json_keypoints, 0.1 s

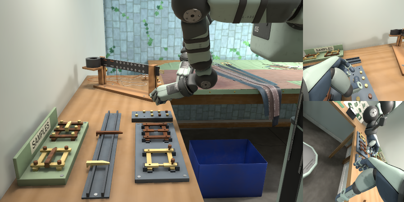R 328 -208 68, -1 0 -100, 36 93 -1, 81, tips 13 -10 103, 18 89 104, 3 90 105, -11 90 102. L 434 -54 76, 26 -65 -72, -95 -28 -9, 7, tips 15 -26 90, 15 -54 92, 5 -37 62, -8 -34 56. Base. Camera 440 859 399, 3 -94 -34, -100 -3 1
{"right": {"points": [329.5, -207.9, 187.6, 310.1, -255.2, 67.9, 345.9, -161.2, 67.2], "thumb": [12.5, -10.4, 103.3], "index": [17.7, 89.0, 104.3], "middle": [3.3, 89.6, 105.3], "ring": [-10.5, 89.9, 102.2]}, "left": {"points": [403.2, 23.4, 162.4, 421.4, -58.0, 75.0, 447.3, -50.2, 77.5], "thumb": [14.7, -25.5, 90.1], "index": [14.6, -54.0, 91.8], "middle": [5.4, -36.5, 62.1], "ring": [-8.1, -33.8, 55.6]}, "base": [0.0, 0.0, 0.000]}

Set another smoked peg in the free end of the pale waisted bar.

{"right": {"points": [329.2, -207.9, 187.7, 309.8, -255.2, 68.1, 345.6, -161.1, 67.4]}, "left": {"points": [410.6, 21.7, 165.9, 420.6, -55.0, 73.1, 446.8, -51.1, 76.7], "thumb": [14.8, -26.1, 90.1], "index": [14.3, -54.0, 91.7], "middle": [5.4, -36.6, 61.7], "ring": [-8.1, -33.8, 55.3]}}
